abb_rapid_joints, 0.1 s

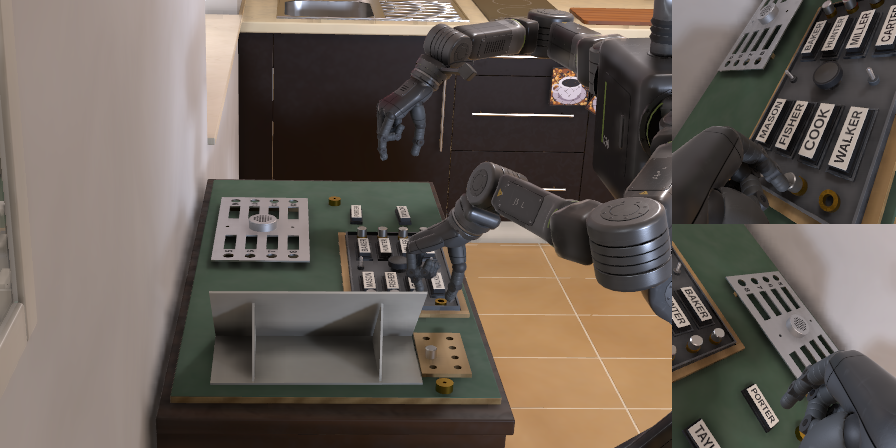R joints 87 83 -82 126 78 -57 21, 407 -297 144, 1 0 -100, 90 43 1, 35, tips 15 12 125, 15 81 126, 6 44 74, -10 40 66, -21 39 59. L joints 78 61 -90 132 52 -56 42, 384 146 58, 0 1 -100, -79 61 0, 24, tips 15 -19 124, 15 -74 125, 7 -43 74, -10 -40 66, -22 -39 59. Torso joints 282. Base. Camera 607 1761 804, -4 -93 -37, -100 3 3
T_ROB_R: MoveAbsJ [86.5,83.2,-81.6,126.1,78.1,-56.8,21.0], vmax, fine, tool0;
T_ROB_R: g_MoveTo 34.7;
T_ROB_R: Set_thumb [14.8,12.5,124.6];
T_ROB_R: Set_index [15.3,80.9,125.7];
T_ROB_R: Set_middle [6.0,43.5,74.3];
T_ROB_R: Set_ring [-9.7,40.4,65.8];
T_ROB_R: Set_little [-21.4,38.9,59.5];
T_ROB_L: MoveAbsJ [77.6,61.0,-90.1,131.6,51.6,-55.6,42.0], vmax, fine, tool0;
T_ROB_L: g_MoveTo 24.4;
T_ROB_L: Set_thumb [15.2,-19.0,124.0];
T_ROB_L: Set_index [14.9,-73.7,125.1];
T_ROB_L: Set_middle [6.6,-43.2,74.2];
T_ROB_L: Set_ring [-9.9,-40.4,65.6];
T_ROB_L: Set_little [-21.8,-39.1,59.2];
Set_torso [282.0];
Set_base [0.0,0.0,0.0];

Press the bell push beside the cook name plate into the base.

T_ROB_R: MoveAbsJ [86.6,83.1,-81.6,126.0,78.1,-56.9,21.0], vmax, fine, tool0;
T_ROB_R: Set_thumb [14.9,11.7,124.7];
T_ROB_R: Set_index [15.3,81.1,125.7];
T_ROB_R: Set_middle [5.7,43.7,73.9];
T_ROB_R: Set_ring [-9.8,40.3,65.6];
T_ROB_R: Set_little [-21.3,38.9,59.2];
T_ROB_L: MoveAbsJ [76.8,61.1,-92.8,130.7,48.7,-53.1,42.8], vmax, fine, tool0;
T_ROB_L: g_MoveTo 24.5;
T_ROB_L: Set_thumb [15.2,-18.5,124.1];
T_ROB_L: Set_index [14.7,-73.9,125.0];
T_ROB_L: Set_middle [6.6,-43.3,74.4];
T_ROB_L: Set_ring [-9.9,-40.0,65.2];
T_ROB_L: Set_little [-21.6,-39.1,59.2];
Set_base [0.1,0.0,0.0];
